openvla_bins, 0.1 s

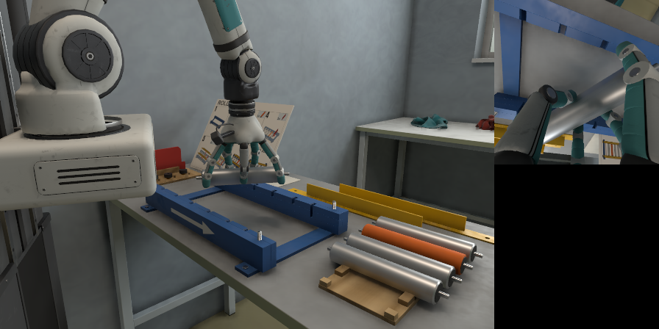R -9 28 850, 2 94 33, -8 -33 94, 50, tips 0 -13 145, 86 -28 146, 23 36 150, -23 36 150, -86 -28 146. Base. Camera 378, -2 -97 -26

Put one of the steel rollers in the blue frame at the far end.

117 124 143 126 116 124 56 128 128 128 128 128 128 128 128 128 128 128 128 128 128 128 128 128 128
